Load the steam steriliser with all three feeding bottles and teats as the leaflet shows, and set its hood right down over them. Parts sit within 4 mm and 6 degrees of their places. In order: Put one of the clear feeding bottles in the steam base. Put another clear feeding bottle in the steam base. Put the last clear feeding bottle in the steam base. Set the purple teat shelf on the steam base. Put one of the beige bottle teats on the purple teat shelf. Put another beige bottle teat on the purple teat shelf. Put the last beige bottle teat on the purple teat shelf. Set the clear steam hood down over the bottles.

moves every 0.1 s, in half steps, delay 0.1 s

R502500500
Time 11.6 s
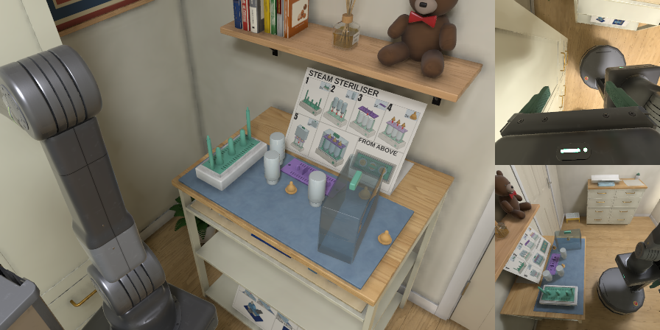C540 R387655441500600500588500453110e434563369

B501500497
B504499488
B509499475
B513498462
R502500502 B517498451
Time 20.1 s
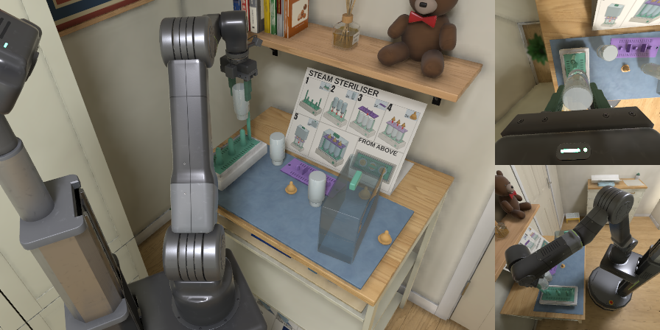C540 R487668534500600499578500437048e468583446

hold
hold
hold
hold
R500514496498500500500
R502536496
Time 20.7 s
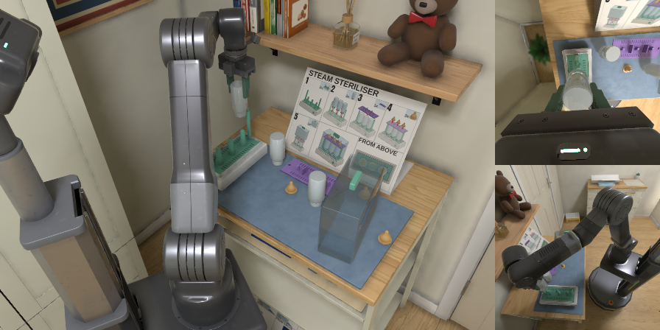C540 R486667535500600500578500437048e467584447

R502560498
R500576498
R500586498
R500584498
R500570496
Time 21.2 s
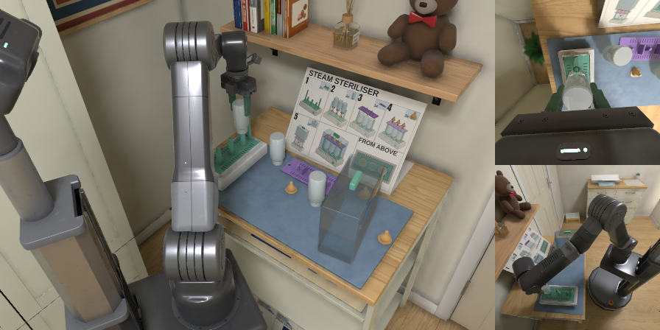C540 R487688535500600499578499437048e468589454

R500554496
R500536498
R500522498500500500518
R498510498
R498504498
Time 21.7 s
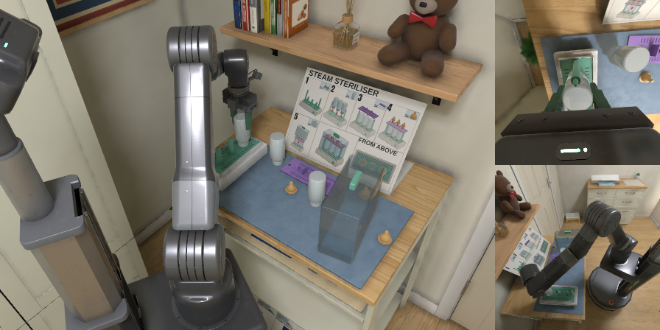C540 R487698535500600499578499437050e468592457

R500500498
hold
hold
hold
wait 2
R500482498
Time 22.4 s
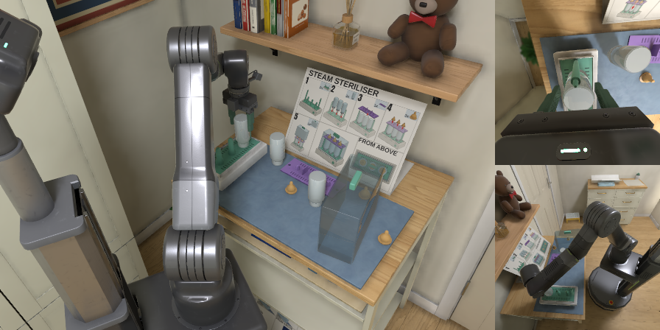C540 R487698535500600499578499437066e468592458

R500464498
R500444498
R502432496
R515428487
R532438474500500500516
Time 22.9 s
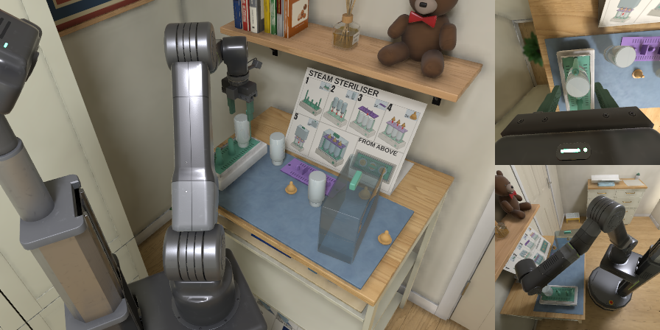C540 R488684534500600499578499437066e468587452

R557464458
R576492450502500500500
R583524458
R578548472
R567568487
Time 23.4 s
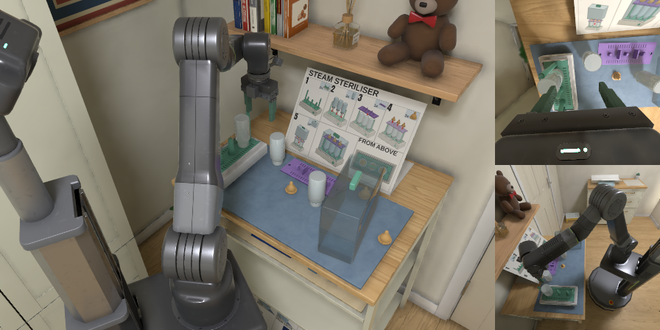C540 R505683524500600500578500437082e475583446

R554574496
R538562499
R522540500502502500500
R508516499
R502504498
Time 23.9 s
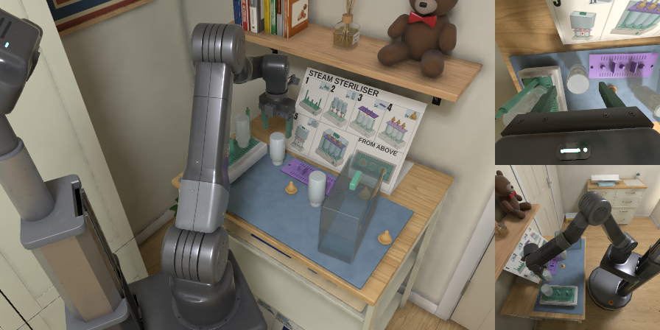C540 R516698524499600500577501437082e482590453

hold
hold
R498514498
R498532496498498498500
R498546496
